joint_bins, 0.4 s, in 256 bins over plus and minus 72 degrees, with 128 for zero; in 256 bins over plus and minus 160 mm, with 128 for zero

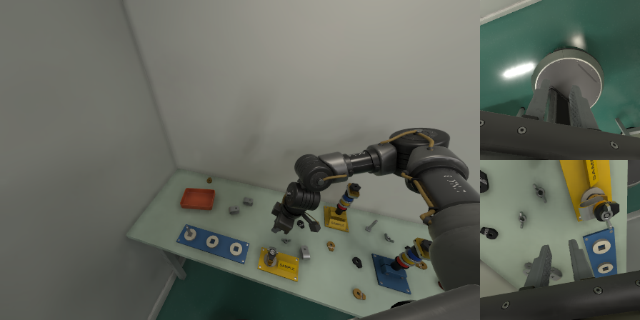R joints 81 42 -107 123 -62 -23 112, 424 -215 129, 13 18 -97, -80 59 0, 26. L joints -33 16 -17 135 20 -100 -147, 190 260 19, 0 0 -100, 50 -87 0, 30. Torso joints 825. Base. Camera 132 -18 747, 73 -15 -67, -21 -98 0

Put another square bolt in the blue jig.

130 159 125 133 127 134 108 61 128 128 128 128 128 128 128 69 127 128 128 128
